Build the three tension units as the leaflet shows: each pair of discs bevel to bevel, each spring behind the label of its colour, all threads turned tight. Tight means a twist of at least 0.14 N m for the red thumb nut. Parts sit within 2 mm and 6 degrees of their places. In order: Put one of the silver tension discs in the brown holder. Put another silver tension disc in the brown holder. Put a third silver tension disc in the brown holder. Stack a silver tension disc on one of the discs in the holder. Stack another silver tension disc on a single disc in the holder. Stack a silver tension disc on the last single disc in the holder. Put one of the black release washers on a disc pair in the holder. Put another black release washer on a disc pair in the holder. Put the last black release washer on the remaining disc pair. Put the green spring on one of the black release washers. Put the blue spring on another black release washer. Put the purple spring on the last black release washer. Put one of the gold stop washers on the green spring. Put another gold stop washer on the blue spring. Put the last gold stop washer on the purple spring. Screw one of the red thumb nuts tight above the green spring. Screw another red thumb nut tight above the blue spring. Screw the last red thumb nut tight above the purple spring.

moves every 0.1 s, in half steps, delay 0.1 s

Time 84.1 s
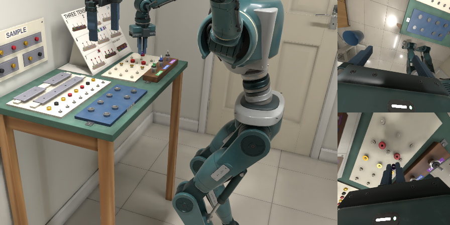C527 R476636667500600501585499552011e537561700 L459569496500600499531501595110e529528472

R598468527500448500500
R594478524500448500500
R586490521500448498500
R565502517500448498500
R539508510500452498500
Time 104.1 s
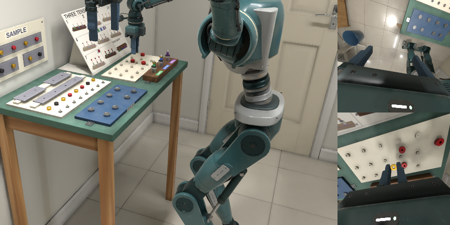C527 R468636666500600500534500594017e531563696 L459569496500600499531501595110e529528472

R608476526e593482552
R608478526e596486545
R604486525
R596494523
R569506516
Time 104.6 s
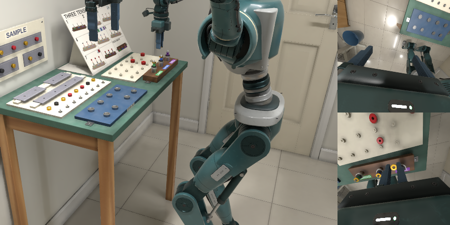C527 R496630672500600500534500594017e556560710 L459569496500600499531501595110e529528472

R539514510
R516512504
hold
hold
hold
R500502500
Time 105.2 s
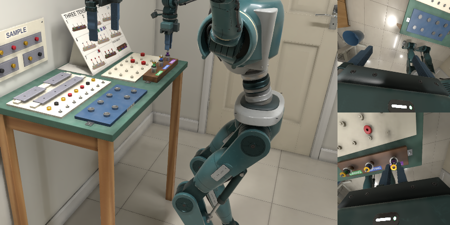C527 R504632674500600500534500594017e566563713 L459569496500600499531501595110e529528472

hold
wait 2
R500502502
R500504502
R498508502
R498510500
